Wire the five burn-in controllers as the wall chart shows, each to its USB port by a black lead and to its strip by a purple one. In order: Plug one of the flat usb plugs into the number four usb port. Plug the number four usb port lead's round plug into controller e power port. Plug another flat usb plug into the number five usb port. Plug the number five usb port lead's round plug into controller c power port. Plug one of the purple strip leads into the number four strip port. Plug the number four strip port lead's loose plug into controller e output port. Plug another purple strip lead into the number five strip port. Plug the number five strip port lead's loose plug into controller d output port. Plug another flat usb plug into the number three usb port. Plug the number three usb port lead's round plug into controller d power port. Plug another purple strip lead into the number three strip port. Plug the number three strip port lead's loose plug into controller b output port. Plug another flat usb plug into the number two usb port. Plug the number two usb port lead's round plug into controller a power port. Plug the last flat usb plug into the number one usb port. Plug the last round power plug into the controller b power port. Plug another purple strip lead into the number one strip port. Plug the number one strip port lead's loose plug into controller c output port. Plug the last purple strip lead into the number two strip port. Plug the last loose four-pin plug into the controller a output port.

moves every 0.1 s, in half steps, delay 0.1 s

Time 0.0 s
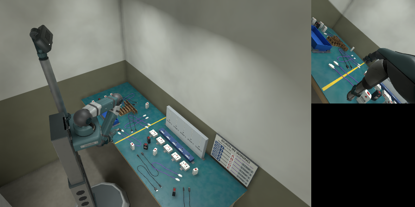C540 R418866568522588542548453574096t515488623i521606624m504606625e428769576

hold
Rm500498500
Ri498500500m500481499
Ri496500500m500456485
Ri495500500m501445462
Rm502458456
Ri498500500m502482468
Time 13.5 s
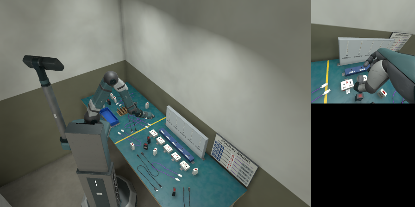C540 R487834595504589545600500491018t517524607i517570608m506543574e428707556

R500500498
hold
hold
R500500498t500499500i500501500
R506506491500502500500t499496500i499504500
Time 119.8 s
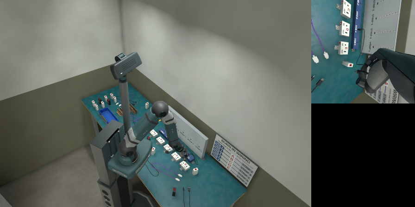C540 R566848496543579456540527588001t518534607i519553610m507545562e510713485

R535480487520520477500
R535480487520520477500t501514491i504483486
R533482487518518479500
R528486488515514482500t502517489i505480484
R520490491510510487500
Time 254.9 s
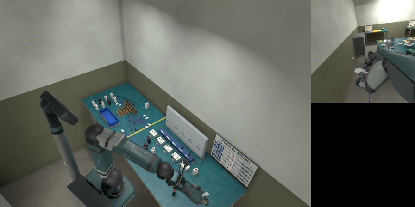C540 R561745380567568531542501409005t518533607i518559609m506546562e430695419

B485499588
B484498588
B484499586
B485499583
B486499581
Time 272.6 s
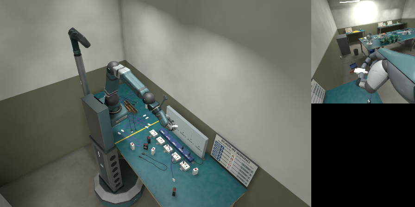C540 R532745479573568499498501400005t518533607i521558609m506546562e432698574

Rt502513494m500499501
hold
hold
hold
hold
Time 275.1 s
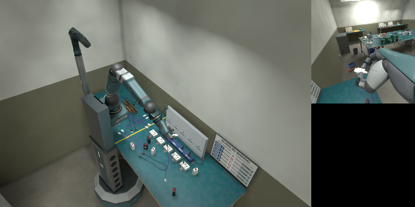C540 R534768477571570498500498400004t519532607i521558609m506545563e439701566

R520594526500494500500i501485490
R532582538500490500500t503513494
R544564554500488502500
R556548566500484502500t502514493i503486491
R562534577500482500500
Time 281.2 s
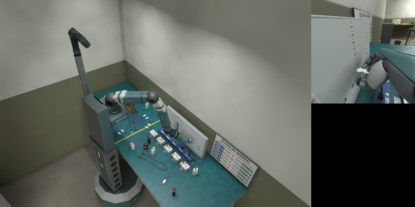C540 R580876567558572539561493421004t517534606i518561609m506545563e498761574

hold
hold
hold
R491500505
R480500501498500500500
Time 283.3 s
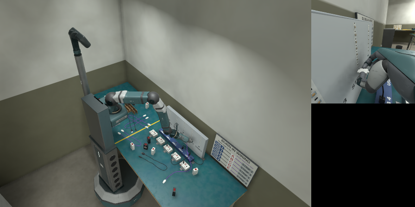C540 R581876567561570536562485423003t516535605i518561610m506546562e499763574

R501504506
R489504504500500500500
R480502501500502502500
R490500498503502505500
R507498493509504508500t504522485i506473480
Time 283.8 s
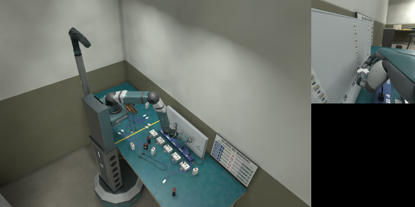C540 R578876567561571536562486423003t517535606i518561610m506546562e498762574

R511500494512506512500t503519488i505476483m500500499
R505500497512506514500t503515491i504480487m500500498
R500498500509504510500t502512494i503483490m500500499
R502498502505502505500
R505500505
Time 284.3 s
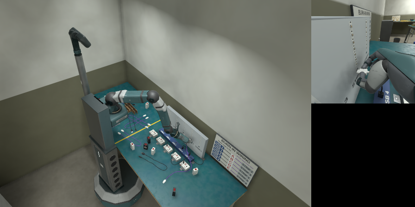C540 R580876567556572540560498420004t517534606i518560610m506546560e498760574

R505500505t503513493m500500502
R505498507500498500500t503515492i503483489
R507500509t504518490i504480486
Rt504520488i505478484
Rt504523486i506476482
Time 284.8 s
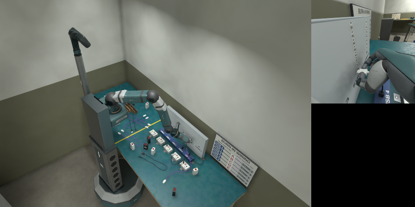C540 R580876567555573541559500420004t517534606i518560610m506546562e498759574

Rt504525484i506474479
Rt505527482i507472477
R505500505
R504500503
R500500500t505527481
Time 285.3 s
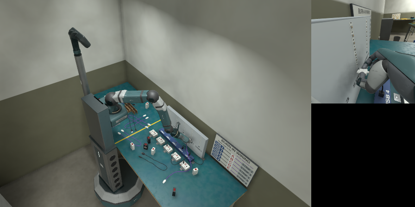C540 R580876567555573541559500420004t516534606i518560610m506546562e498759574

R497502495500500500500
R493502493500502500500
R489500490t505526482i506473478
R490498488500502500500t504522486i505476482m500500499
R492500489t503519489i504479485m500500498
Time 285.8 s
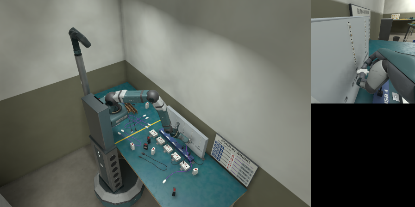C540 R578876566556573540559499419004t516534606i518560610m506546562e498759573

R493500491500502500500t503515491i503482488
R495500495t503513493i503484490
R498500500m500500501
hold
hold
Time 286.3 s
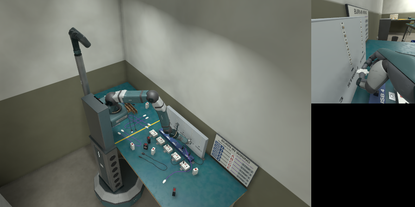C540 R577876564556573539558499418004t517533607i518559610m506546561e497758572

R500500502
hold
R500500502
R500500502
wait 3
R500500502501502492500
R502500502505504485500
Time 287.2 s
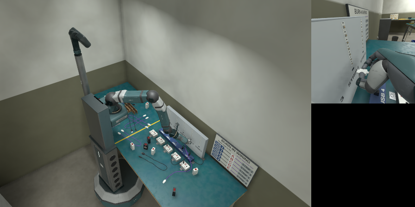C540 R577876564557572539558499418005t517533607i518559610m506546562e498759573

R502500502505506481500t502516491i504483489m500499501
R502498500505506481500t501514492i503484490
hold
R500500500i503484490
R500500500500500498500
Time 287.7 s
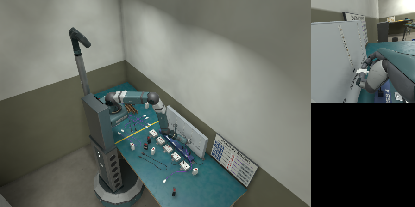C540 R578876565567563540554495416004t517533606i521559610m506545563e498763573

hold
hold
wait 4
R500500498
hold
R500500500
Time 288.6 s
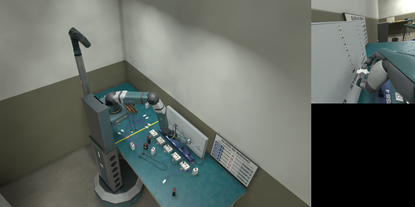C540 R578876565568562539554495416004t516533606i518559610m506545563e498763573

hold
R502500502500500502500
R506500503501500504500
R510498504501500504500
R511498506501498504500
R511498506
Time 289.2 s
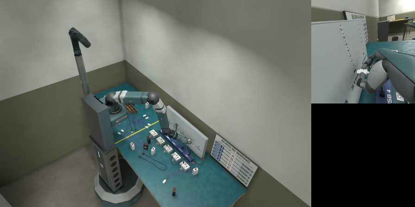C540 R579876565566564540555497416004t516533606i518559610m506545563e498763573

R507500505
R505500505
R505500505
R507500505500498500500t504516491i504483489
R509500508t505518490i504480487
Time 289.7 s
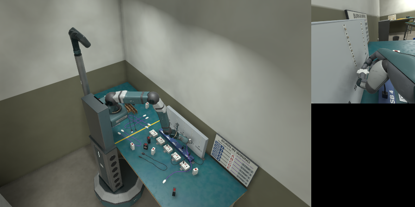C540 R581876566565564541555497417004t515534606i518559610m506545563e499763574

R511500508t505521487i505478484
R511500510500498500500t506523486i506476482
Rt506525484i506474479
Rt507526482i507471476
R509500510t507526483
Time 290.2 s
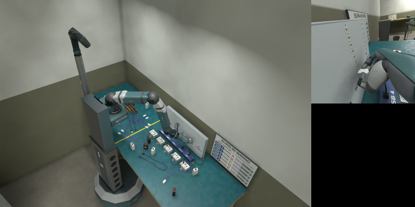C540 R581876567565564541556498417003t514535605i518560610m506545563e499763574

hold
hold
R487502504
R475502504498500500500
R489502502
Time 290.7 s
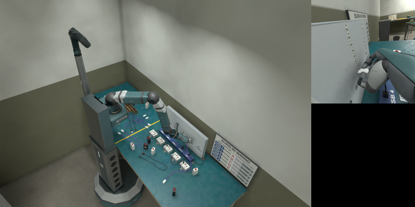C540 R579876568564564541556497417003t515535605i518561611m506545563e499762575

R513500494t506523486i506472479m500500499
R517502493t505519488i505475482m500501498
Rt505515492i504479486
R506500503t505517491i504478486
R505500505t506519489i505476483m500500501
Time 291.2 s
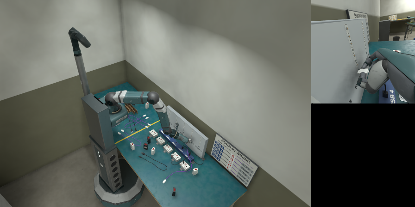C540 R580876567565564541556497417004t515535606i518560610m506546561e499763574

R507500507t506522487i506474481
R509500510500498500500t506524484i506473478
R510500512t507527482i507471475
R512502512
hold
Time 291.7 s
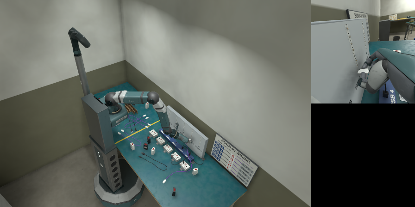C540 R581876567564564542556497417003t513535605i518561610m506546562e499763574

R511502510t508526483
R511502510
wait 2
R509502508
R506500503
R502500498500500500500
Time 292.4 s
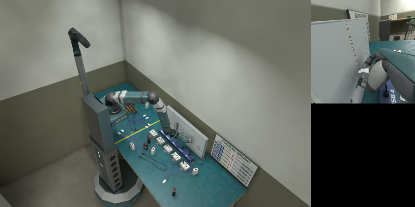C540 R581876568564564542556497417003t514536605i518561610m506546562e499763574

R499500496500502500500
R495500491
R492500487500502500500
R492500487500502500500t507523486i506472479
R492500489500502500500t506519489i505475483m500500499
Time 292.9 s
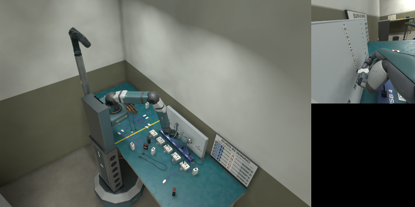C540 R580876566565564541555497416003t514535605i518561610m506546562e499763574

Rt505516492i504479486m500500498
Rt504513494i503482489m500500499
Rt504513493
hold
R500498502t504514493m500500501
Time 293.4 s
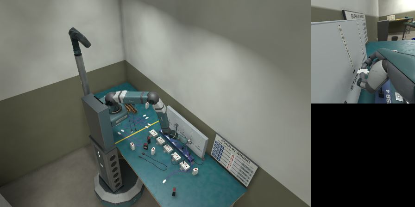C540 R579876564565564540554497416004t515534606i519559611m506546561e498762573

hold
R501500504502500498500
R505500505505502497500
R507500507507504495500
R507500507507504495500
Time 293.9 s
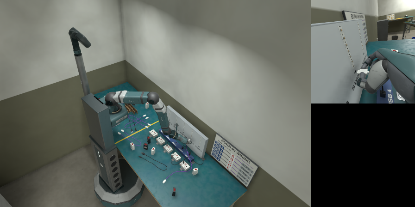C540 R580876566567562541553499415004t516534606i519559610m506546562e499763573

R505500505505502497500
R506500503
R505500505502500500500
R505500505
R507498507500498500500t504517491i503481487m500499501
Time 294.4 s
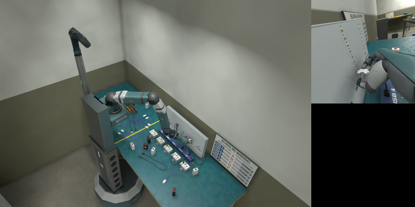C540 R581876567568560542552501415004t516534606i519559610m506546562e499764574

R509498508t504520489i504478485
R511500510t505522487i505476482
Rt506524484i506474479
R509502510t506526482i507472477
Rt506527481i507471475
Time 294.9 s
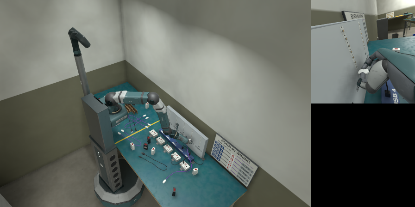C540 R581875567568560543553500415004t515534606i518560610m506545562e499764574

R509500510
Rt507527482
hold
R507502507
hold
R499502506
R483500505
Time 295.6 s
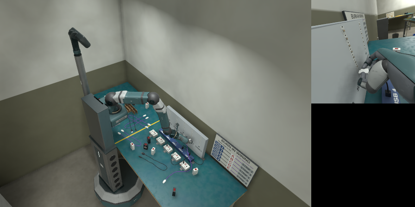C540 R581875567568559543553500415003t514535605i518561611m506545563e499764574

R481502503
R500502500
R517502495500500500500t506523484i506472478
R517502497t505520488i505475482m500501498
Rt505516491i504478486
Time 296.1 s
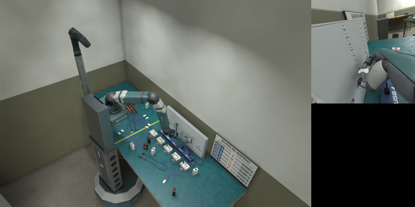C540 R581876567568560543553500415003t515535606i518561611m506545563e499764574

R509502506t505518490i504477484m500501499
R511502508500498500500t506521488i506475482m500500501
R513502508t506523485i506473479
R513500510t507526484i507471477
R513502510t507527482i507471475
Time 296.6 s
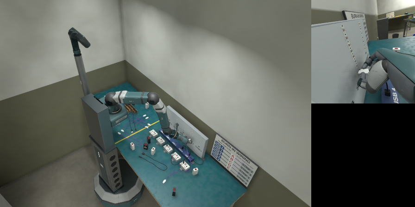C540 R581876567568560543553500415004t514534605i518560610m506546562e499764574

hold
hold
R509502506
R508500503
R502500500500500500500
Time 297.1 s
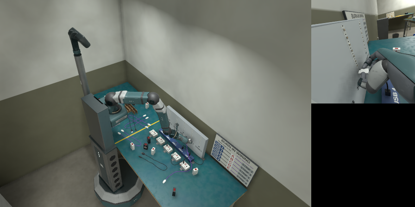C540 R581876568568560543553500415003t514535605i518561610m506546562e499764574

R499500496500502500500
R495500493
R493500491
R490498486500502500500t506523485i506473479
R492498489500502500500t506520488i505476482m500500498
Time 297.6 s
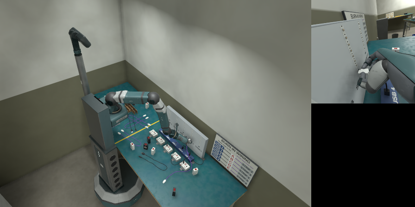C540 R580876567568560542552500415003t514535606i518560610m506546562e499764574

R495500493t505516491i504479486
Rt504513494i503482489
Rm500500501
hold
R500500502
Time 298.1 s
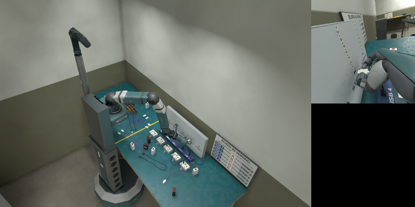C540 R579876565569560541551500414004t516534607i519559610m506546561e499763573

R503500505500500498500
R507500507503500496500
R509502508503500494500
R507502507
R507500505501500496500
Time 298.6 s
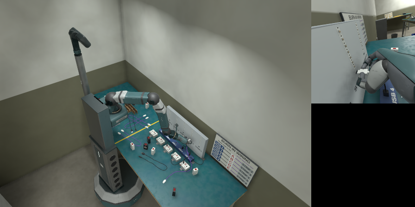C540 R580876566570557542551500414004t516534607i519559610m506546562e499765574

R508498503
R507500505t503516492i502482488m500499501
R507500507500498500500t504518490i503480486
R509500508t505521488i504477484
R511500510t505523486i505475481
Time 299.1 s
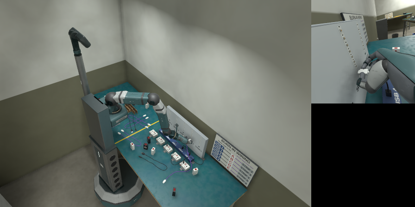C540 R581876567571556543552500414004t516534606i519559610m506545562e499766574

R511500510t506526483i506473478
R513500510t506528481i507471476
R510500512
Rt507527482
hold
